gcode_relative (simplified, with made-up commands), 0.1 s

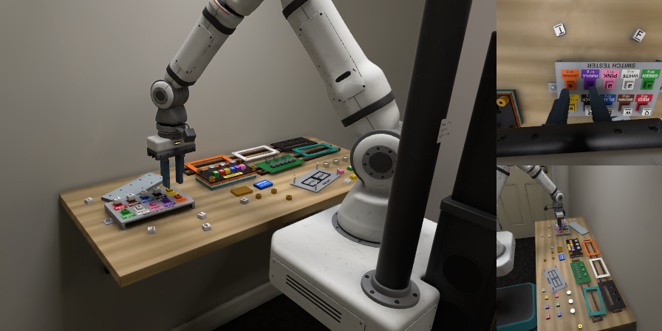R 503 217 78, 1 0 -100, -7 100 0, 28. Camera -328 664 498, 71 -59 -37, -63 -78 3

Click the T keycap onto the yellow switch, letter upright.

G91 G1 X-22.9 Y-6.9 Z-5.2 A0.0 B-0.1 C2.4 S27.9
